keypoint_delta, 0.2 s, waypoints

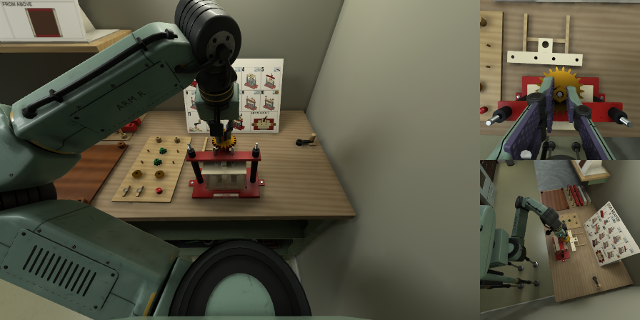R -46 279 348, -1 94 33, 100 1 2, 14. Base. Head 0 48. Camera 474, 0 74 67, 100 0 0

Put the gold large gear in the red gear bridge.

R500514500514500501485499500 B500500500 E500500
